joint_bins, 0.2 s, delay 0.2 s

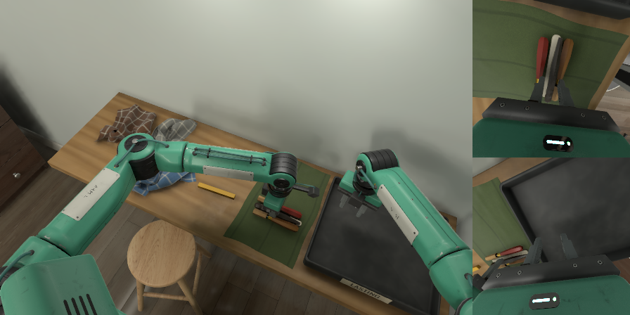R joints 112 41 -118 85 -73 79 -132, 667 -293 105, 0 0 -100, -16 -99 0, 40. L joints 86 4 -88 78 86 -90 -16, 600 -94 45, 0 -1 -100, -100 0 0, 28. Torso joints 576. Base. Camera 133 -191 927, 53 26 -80, 44 -90 0

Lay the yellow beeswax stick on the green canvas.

129 128 128 128 129 129 128 93 132 138 129 138 132 126 130 73 124 128 128 128
